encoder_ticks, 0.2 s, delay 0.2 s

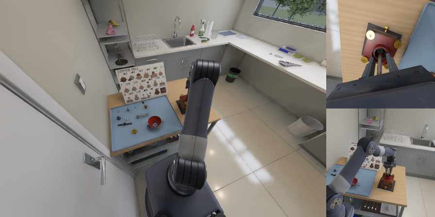R joints 34 54 56 0 70 119, 542 -326 154, -1 0 -100, -46 89 0, 34. Torso joints 546. Base. Camera 13 123 748, 60 -24 -76, -38 -93 0
2434,2661,2685,2042,2850,3398,34,546,0,0,2048

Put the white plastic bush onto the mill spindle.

2434,2623,2644,2043,2929,3397,34,546,0,0,2048
